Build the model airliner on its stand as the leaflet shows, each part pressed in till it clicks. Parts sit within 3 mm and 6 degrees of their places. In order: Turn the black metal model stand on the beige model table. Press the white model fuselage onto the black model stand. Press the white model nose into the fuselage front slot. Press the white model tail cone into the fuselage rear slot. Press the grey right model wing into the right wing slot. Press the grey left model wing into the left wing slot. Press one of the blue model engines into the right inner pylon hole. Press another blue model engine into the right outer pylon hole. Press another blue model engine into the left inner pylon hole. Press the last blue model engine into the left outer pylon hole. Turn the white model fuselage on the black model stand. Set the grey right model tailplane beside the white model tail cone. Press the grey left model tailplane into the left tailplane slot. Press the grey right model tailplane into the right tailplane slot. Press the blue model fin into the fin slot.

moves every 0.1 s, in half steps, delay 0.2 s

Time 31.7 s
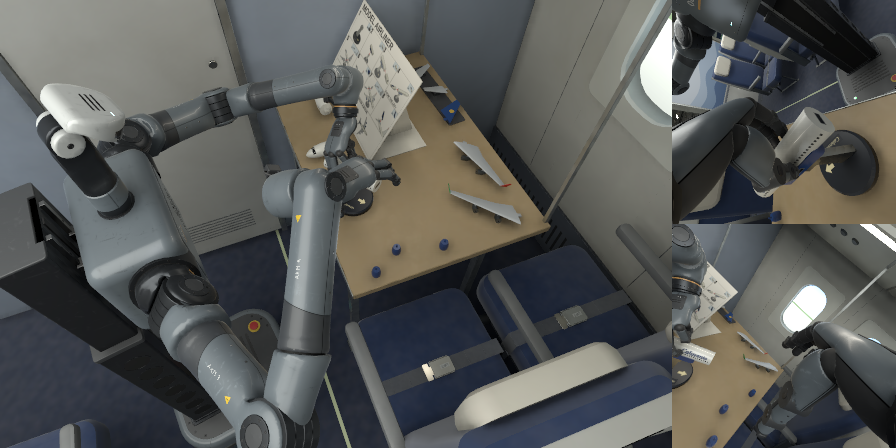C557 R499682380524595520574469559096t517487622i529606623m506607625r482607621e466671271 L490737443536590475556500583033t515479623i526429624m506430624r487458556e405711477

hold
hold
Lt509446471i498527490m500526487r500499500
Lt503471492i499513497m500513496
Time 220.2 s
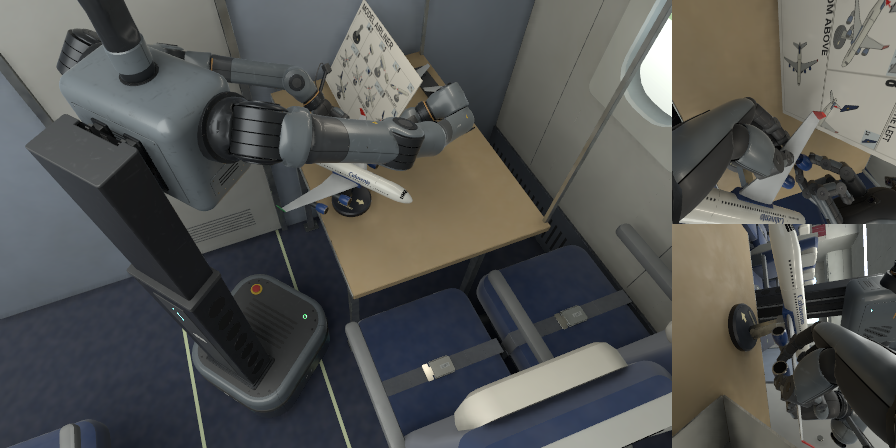C557 R515744469439572534437482424002t518540620i526572624m506545564r486543556e517678407 L497741479583516447509402485000t516460622i524446624m506446624r487460562e373691500

Lr500500497
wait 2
Lt507463479r500499498
Rt509535479i496438454
R500502500
Lr500499498
hold
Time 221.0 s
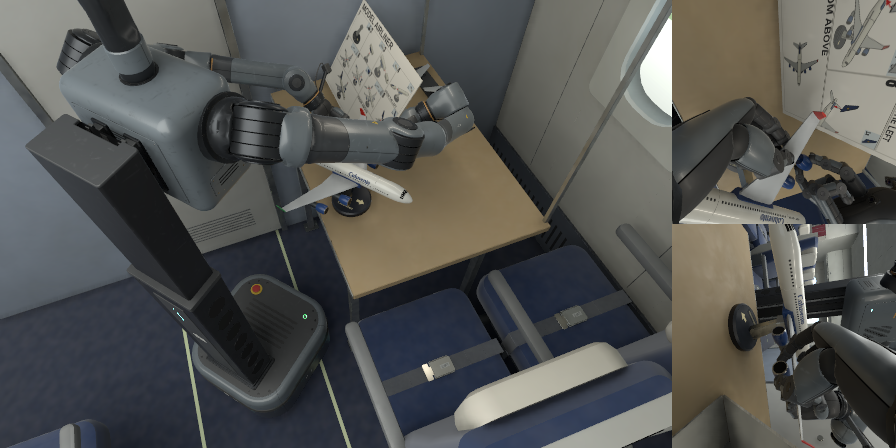C557 R515744469439572534437482424002t518540621i526572624m506545564r486543556e517678407 L497741479583516447509402485000t517460622i524446624m506446624r487459558e373691500

hold
R498498501500504500500
R494498502500506500500
R492498503 Lt507461477i498522489m500521487r500499500
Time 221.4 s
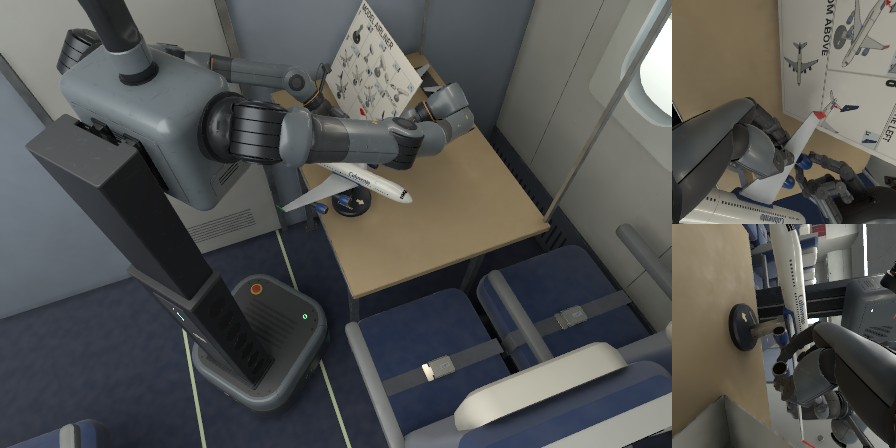C557 R515744469439572534437482424002t517539621i526571624m506545564r486543556e517678407 L497741479583516447509402485000t517460623i524446624m506446624r487458556e373691500

R491500505 Lt507463479i498520489m500520487
R490500508
R489500506
hold
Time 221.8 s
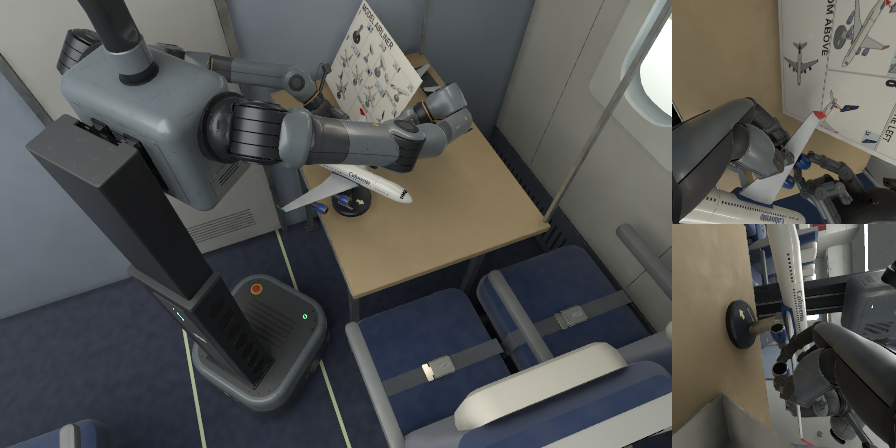C557 R513744470440572535435482426002t517539621i526571624m506545564r486543556e517678406 L497741479583516447509402485000t517460623i524446624m506446624r486457556e373691500

R498500501 Lt508461477i498522489m500521487
hold
hold
R498500501503500501500 Lt509455469i498526485m500525483
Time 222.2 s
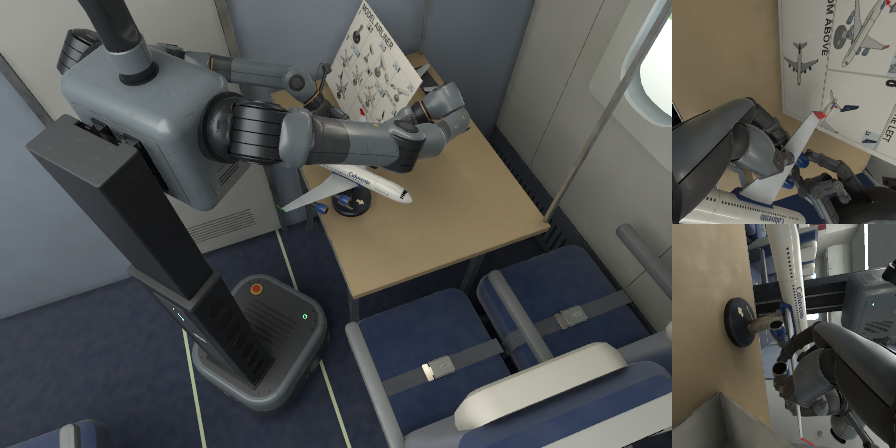C557 R512744470440572535435482426002t518539621i526571624m506545564r486543556e517678406 L497741479583516447509402485000t517460623i524446624m506446624r486457556e373691500

R498502501504502505500 Lt510452464i498528483m500527481
R495502504 L504500499
R489500506 L506500498t510454467i498527485m500526482
R486500509 L507500495
R486500509 L511500494t511452465i498528484m500527481
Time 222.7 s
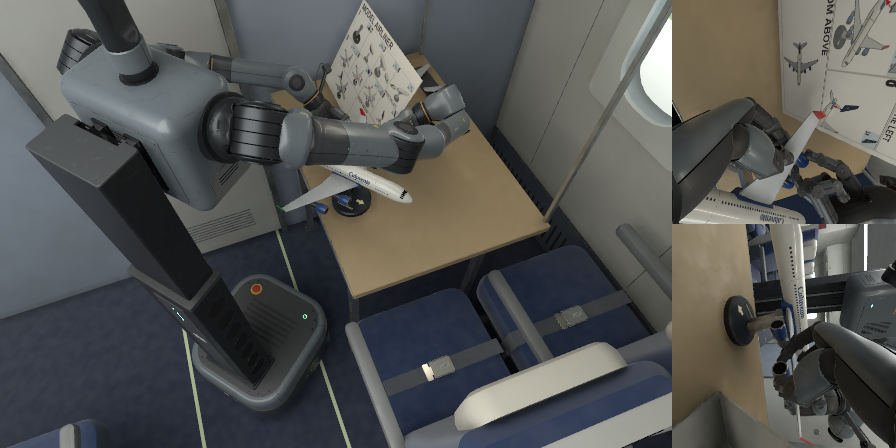C557 R512744471439570537435482426003t518538621i526571623m506545564r486543556e517679405 L497741479583516447509402485000t516460622i524446624m506446624r486457556e373691500

R484500510 L512500493
R483502513 L514500491
R481502513t507543470i495443463 Lt510452464i498527484m500526482
L516500490
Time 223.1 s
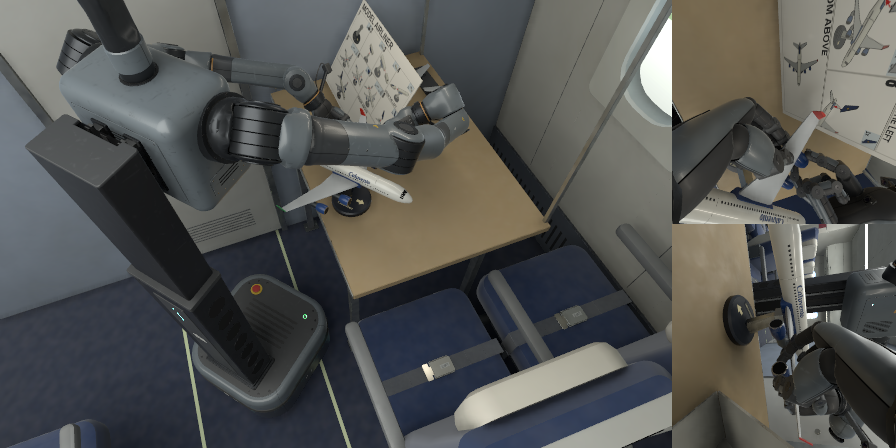C557 R512744471440571537435482426003t518538621i526570623m506545564r486543556e517679405 L497741479583516447510402485000t516460622i524446624m506446624r486457556e374691500

hold
L514500491
R484500510 L511500494
R489500506 L507500495
R494500502 L502500499
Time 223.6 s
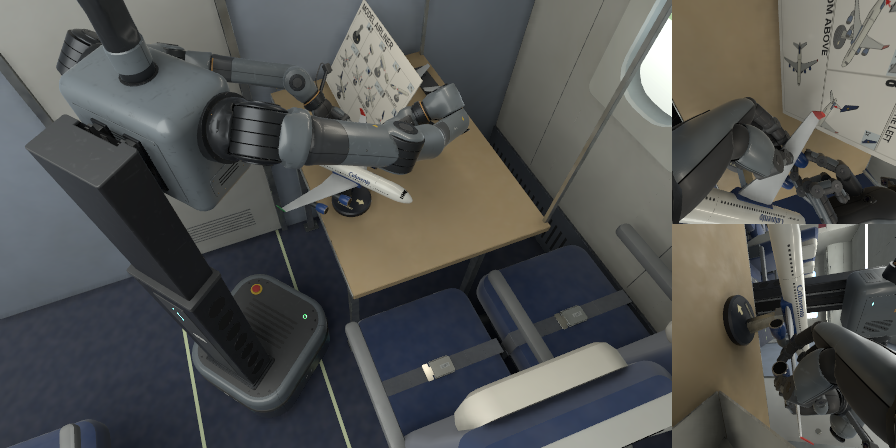C557 R512744471440571536435482426002t517539621i526571624m506545564r486543556e517679406 L497741479583516447510402485000t516460622i524446624m506446624r486457556e373691501

R498500501 L500500500
R500500500 L498500501
L497500503
R499498498 Lt510454467i498526486m500525483
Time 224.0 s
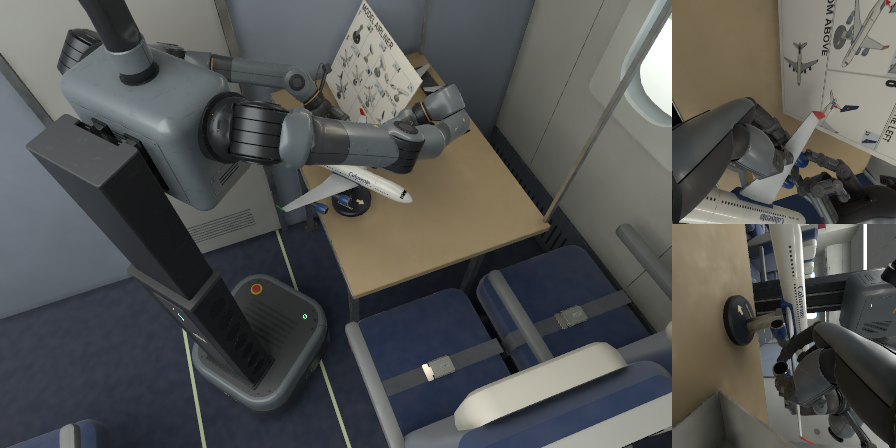C557 R512744471439570537435482426002t516540620i526572624m506545564r486543556e517679406 L497741479583516447509402485000t516460622i524446624m506446624r486457556e373691501

hold
Lt511452464i498527485m500526482
Li498527484
Rt507533481i496452476 Lt507461476i498521489m500521487
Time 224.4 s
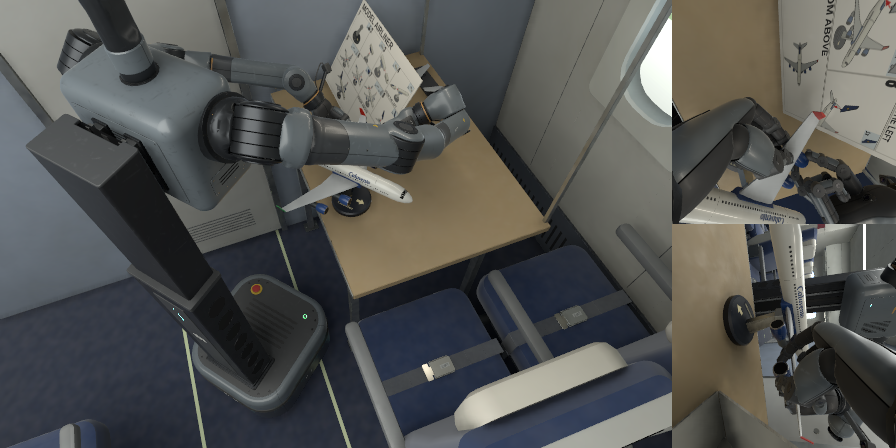C557 R512744471439570537435481426002t516540621i526571624m506545564r486543556e517679406 L497741479583516447509402485000t516460622i524446624m506446624r486457556e373691501

Rt502512495i498482496 Lt502485494i499508497m500508496
Rt500499500i500501500 Lt500501500i500499500m500499500
R500500500 Lt500501500i500499500
Rt500500499i500503499 Lt500501500i500498500m500498500
Rt500500499i500503500 Lt500501500i500498500m500498500
Rt500499499 Lt500505500i501494500m500494500r500501502
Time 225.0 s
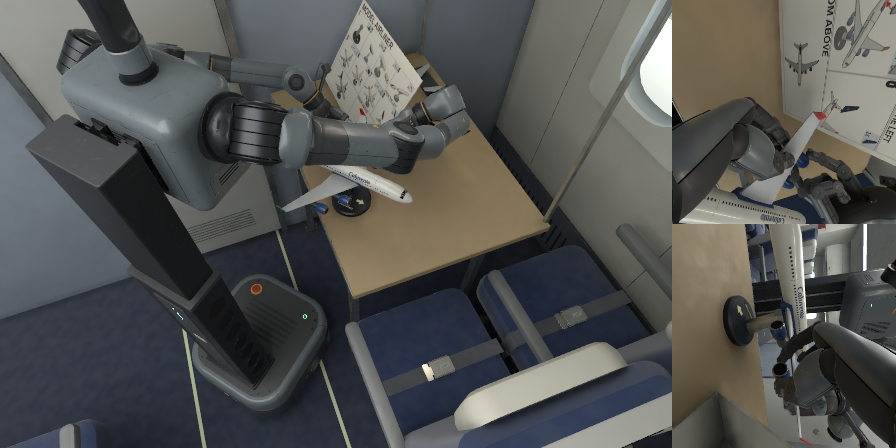C557 R512744470439570537435482426006t515536621i526573624m506545564r486543556e517679406 L496741480583516447509402485003t516463623i524443625m506444625r486457556e373691501

Lt501507500i501494500m500491500r500501505
Ri500499500 Lr500501505
Ri500498500 L499500498t501503501m500497500r500501505
R502498499i500496500 L497500499r500501505
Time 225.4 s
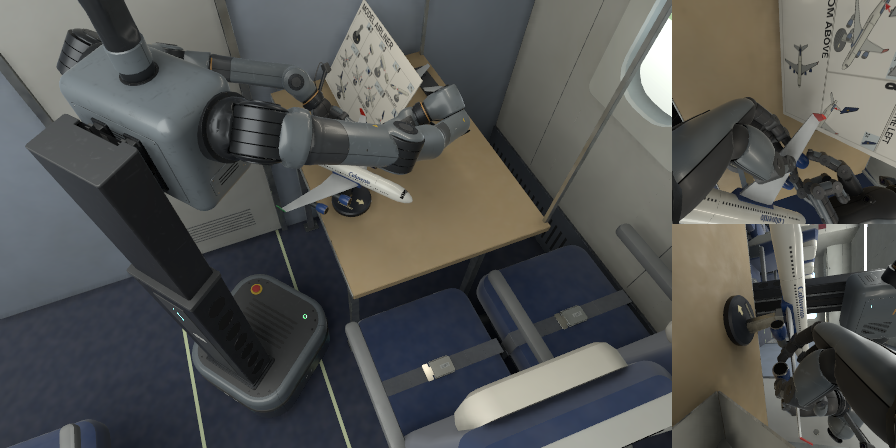C557 R512744471439570537435482426008t515535620i526575624m506545564r486543556e517679405 L496741480583516447509402485016t517469623i525437625m506436624r487458561e373691501

R510490488t501492502m500499505r500498504 L486500507m500501500r500501504
R520478478t501491502r500499505 L473500519r500501503
R525468474r500499504 L464500524r500501502
R523462477t500493501m500500505r500499504 L461500523
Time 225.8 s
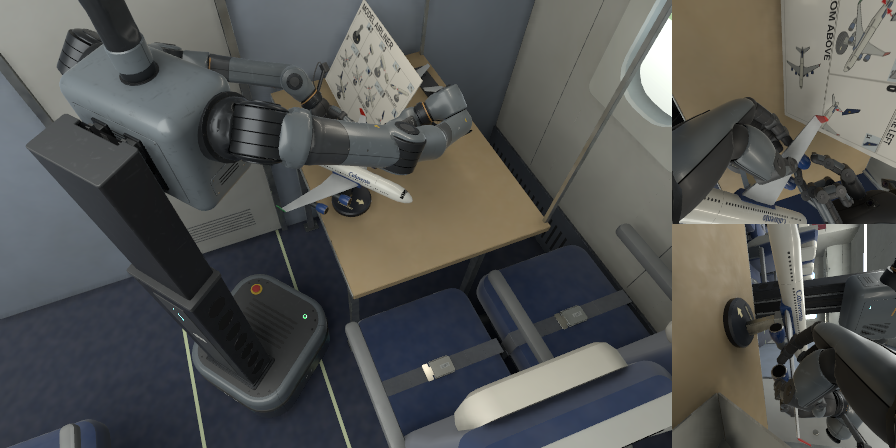C557 R515741468439570537435482426012t516529622i526572624m506544568r487541560e518678403 L493741482583516447509402485016t517470624i525437625m506437624r487460566e370691501

R518462485t500495501i500499500m500500505r500499505 L465500521
R512468493t500496501m500500505 L471500519
R506480498t501497501i500499501r500500503 L483500513
Rm500500502r500500502
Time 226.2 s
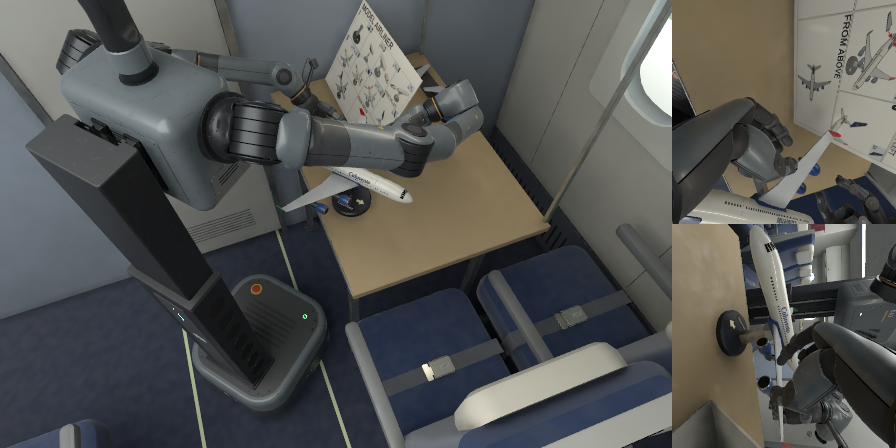C557 R519733465439570537435482426017t516523623i526571624m506543573r487540565e521674399 L485741487583516447509402485016t517470624i525437625m506437624r487460567e363691502

hold
R502500499
hold
Rt500496501i500506501m500500504
